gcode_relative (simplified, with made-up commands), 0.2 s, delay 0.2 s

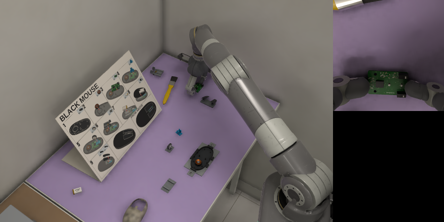R 497 -565 6, 0 -1 -100, -30 -95 1, 45, tips 0 -37 158, 30 115 165, 0 32 160, -30 116 165. Base. Camera 285 685 1220, 19 -65 -74, -96 -28 0

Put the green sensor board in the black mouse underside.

G91 G1 X-0.7 Y7.8 Z11.6 A0.4 B-0.3 C0.0 S29.9
M100 (index) 0.0 -1.5 1.1
M100 (ring) 0.0 -1.0 1.2
